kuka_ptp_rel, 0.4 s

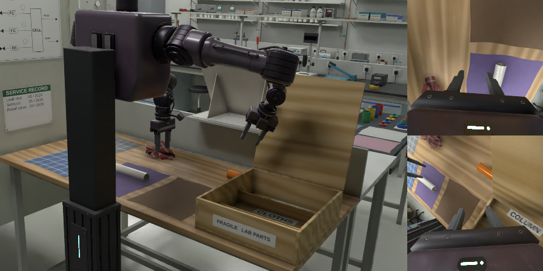R joints 44 82 -58 109 -66 13 81, 401 -300 1088, 4 45 -89, 57 -75 -35, 50. L joints 76 30 -110 108 -68 -20 76, 357 92 983, 0 0 -100, -100 0 0, 52. Torso joints 940. Base. Camera -991 -1043 1544, 79 54 -28, 58 -82 4

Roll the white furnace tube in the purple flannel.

R: PTP_REL {A1 13.70, A2 -17.73, A3 -20.57, A4 -0.22, A5 1.85, A6 -8.42, A7 -0.17}
L: PTP_REL {A1 -0.03, A2 -0.12, A3 0.01, A4 0.02, A5 -0.06, A6 -0.07, A7 0.15}
